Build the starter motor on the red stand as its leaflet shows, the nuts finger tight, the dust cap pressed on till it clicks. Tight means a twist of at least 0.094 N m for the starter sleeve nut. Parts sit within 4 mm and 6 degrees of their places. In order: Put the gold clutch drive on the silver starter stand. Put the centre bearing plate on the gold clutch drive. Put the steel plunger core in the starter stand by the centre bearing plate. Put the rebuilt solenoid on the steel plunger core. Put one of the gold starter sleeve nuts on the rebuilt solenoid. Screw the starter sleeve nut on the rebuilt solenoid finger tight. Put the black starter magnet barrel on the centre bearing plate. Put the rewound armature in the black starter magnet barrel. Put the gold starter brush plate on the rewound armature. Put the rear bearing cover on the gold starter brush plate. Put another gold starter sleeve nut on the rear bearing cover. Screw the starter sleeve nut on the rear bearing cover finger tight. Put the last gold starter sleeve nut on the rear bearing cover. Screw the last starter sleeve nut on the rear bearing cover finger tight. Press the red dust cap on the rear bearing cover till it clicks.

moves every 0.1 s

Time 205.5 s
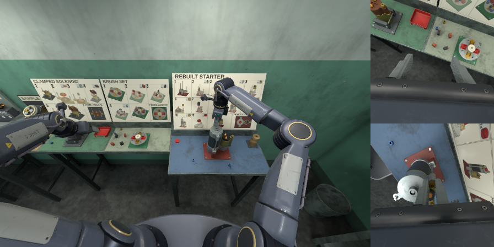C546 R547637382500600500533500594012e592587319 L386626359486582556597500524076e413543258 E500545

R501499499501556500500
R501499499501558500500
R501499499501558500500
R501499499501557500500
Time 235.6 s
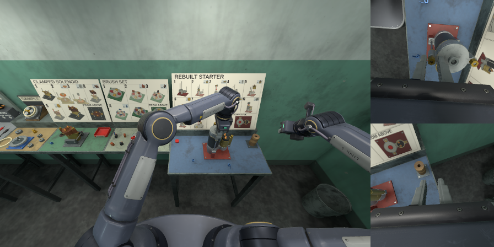C546 R623626356515582555596500473021e619564247 L546636361499600501502499600021e483572315 E500545

L499499498500500500479
hold
L499499499
hold
hold
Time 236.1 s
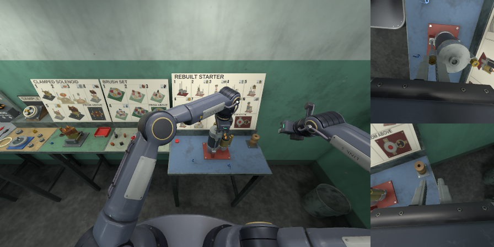C546 R623626357515582555596500473021e619564247 L546636361499600500502500600012e483572315 E500545

hold
L499499500500504499500
L499499500500523499500
L499500500500543500500
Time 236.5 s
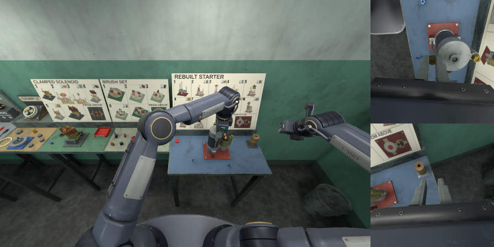C546 R623626357515582555596500473021e619564247 L546636361500600500515500599012e482572316 E500545

L499500500500554500500
L499500500500558500500
L499500500500557500500
L499500500500557499500
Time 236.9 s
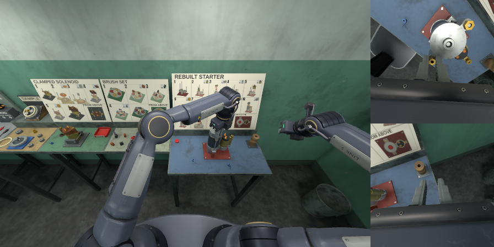C546 R623626357515582555596500473021e619564247 L546636361499600500585501552012e481575318 E500545

L499500500500557499500e498504504
L499500501500558500500
L499500501500557500500
L499500501500557500500
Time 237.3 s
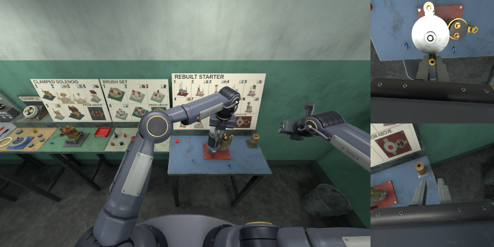C546 R623626357515582555596500473021e619564247 L546636361499600500597501474012e480577320 E500545

L499500501500557499500
L499500501500558499500
L500499500500557499500
L500499500500558500500
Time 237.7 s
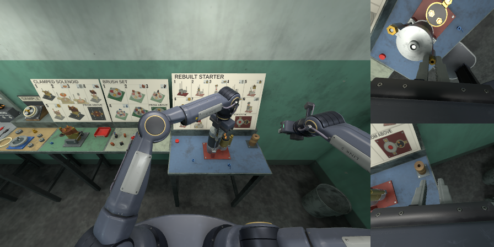C546 R623626357515582555596500473021e619564247 L546636361499600500549500413012e479579322 E500545

L500499500500558500500
L500499500500557499500
L500500500500556499500
L500500500500558499500
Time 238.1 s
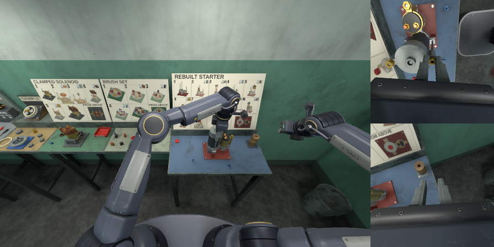C546 R623626357515582555596500473021e619564247 L546636361499600500481500402012e478581323 E500545

L500500500500558500500
L500499500500559500500
L500499500499558500500
L500500500499557500500
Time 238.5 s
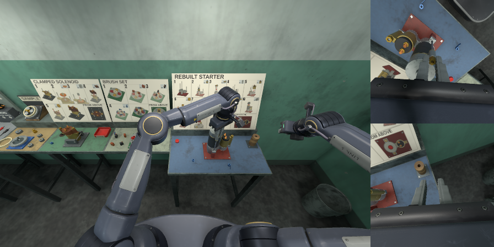C546 R623626357515582555596500473021e619564247 L546636361499600501415500447012e477584324 E500545

L500500499500557500500
L499500499500557500500
L499500499500558500500
L499499499500553500510
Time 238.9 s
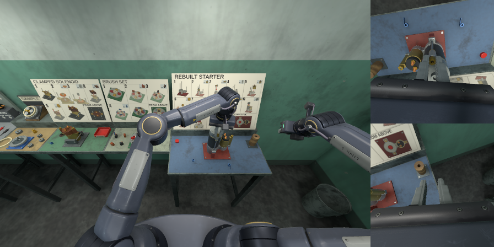C546 R623626356515582555596500473021e619564247 L546637361500600501406499533012e477586325 E500545

L499499499500535500509
hold
hold
hold
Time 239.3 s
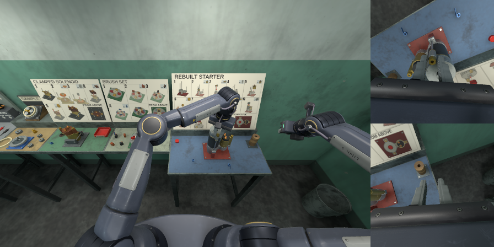C546 R623626356515582555596500473021e619564247 L546637361500600501415499553021e476586326 E500545

hold
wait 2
L499499499500478500500
L499499499500455500500e504494497
L499499499500444500500
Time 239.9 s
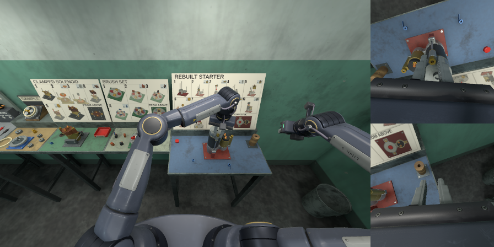C546 R623626356515582555596500473021e619564247 L546637361499600500403499525021e477586325 E500545

L499499499500443500500
L499500499500443499500
L499499499501443499500
L498499499501443500500
